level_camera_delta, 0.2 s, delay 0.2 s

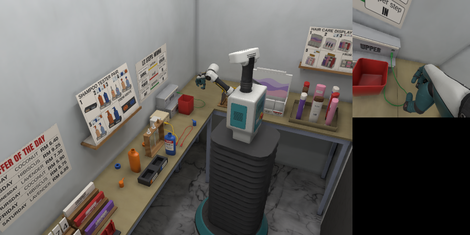R 145 1086 1990, -12 99 -3, -55 -4 83, 17, tips 16 23 106, 18 65 107, 6 43 74, -10 40 66, -21 39 60. Base. Camera 1264, -2 57 82, 100 4 0

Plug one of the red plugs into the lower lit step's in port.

R501501502500500500498t501504500i500502501m500500501r500501501l500500500 B491522524
